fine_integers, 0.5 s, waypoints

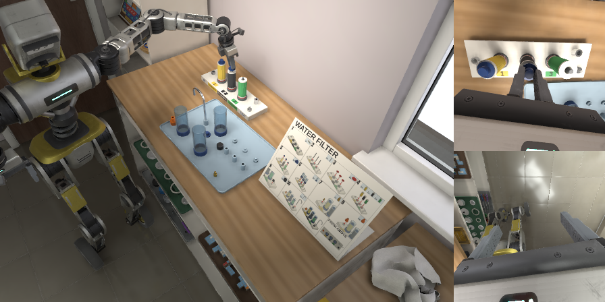R 288 -283 298, 0 0 -100, 0 -100 0, 110. L 213 742 176, 8 19 -98, 92 -39 0, 18. Base. Camera 1129 -305 1111, -45 50 -74, 74 67 0
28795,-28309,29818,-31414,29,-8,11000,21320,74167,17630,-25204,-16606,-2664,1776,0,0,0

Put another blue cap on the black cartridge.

28782,-28323,29821,-31414,29,-10,11000,21304,74167,17635,-25200,-16603,-2651,3176,3,-1,-2
